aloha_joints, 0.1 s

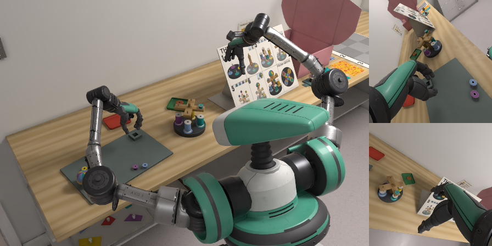R joints 152 41 -83 85 -89 99 -136, 573 -168 321, 0 0 -100, 100 0 0, 96, tips 15 -12 123, 21 106 124, 4 106 125, -13 107 122, -28 104 102. L joints 121 58 -77 78 119 -86 -45, 604 263 130, -1 -1 -100, -32 95 -1, 30, tips 14 -24 125, 24 -69 125, 6 -69 126, -10 -40 66, -21 -40 59. Torso joints 78. Base. Camera -442 521 960, 72 -33 -61, -42 -91 -1
[2.120, 1.008, -1.351, 1.368, 2.081, -1.500, -0.789, 0.31, 0.014, -0.024, 0.125, 0.024, -0.069, 0.125, 0.006, -0.069, 0.126, -0.010, -0.040, 0.066, -0.021, -0.040, 0.059, 2.648, 0.707, -1.454, 1.477, -1.545, 1.724, -2.368, 1.00, 0.015, -0.012, 0.123, 0.021, 0.106, 0.124, 0.004, 0.106, 0.125, -0.013, 0.107, 0.122, -0.028, 0.104, 0.102, 0.078, 0.000, 0.000, 0.000]

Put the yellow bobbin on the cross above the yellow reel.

[2.088, 1.074, -1.323, 1.312, 2.077, -1.561, -0.902, 0.31, 0.015, -0.024, 0.125, 0.024, -0.069, 0.125, 0.006, -0.069, 0.126, -0.010, -0.040, 0.065, -0.021, -0.040, 0.060, 2.650, 0.707, -1.453, 1.476, -1.544, 1.725, -2.368, 1.00, 0.015, -0.012, 0.123, 0.021, 0.106, 0.124, 0.004, 0.106, 0.125, -0.013, 0.107, 0.122, -0.028, 0.104, 0.102, 0.079, 0.000, 0.000, 0.000]
